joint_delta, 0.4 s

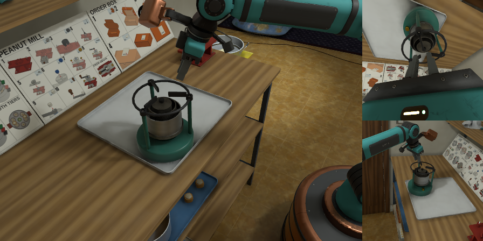R joints -22 5 76 -1 76 2, 725 270 287, 36 13 -93, -34 94 0, 22. Camera 411 921 751, 33 -67 -67, -91 -41 -4

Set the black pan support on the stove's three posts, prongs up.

R500487502500511500500
